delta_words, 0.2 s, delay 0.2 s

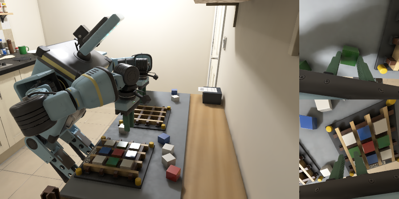R -80 414 705, 1 100 0, -37 0 -93, 24. L -46 500 1209, 0 100 0, -37 0 -93, 38. Base. Camera 1406, 0 39 92, 100 0 0

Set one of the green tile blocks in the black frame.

R right 0 L right 1 up 11 near 4 tipaway 0 close 38 B500500500
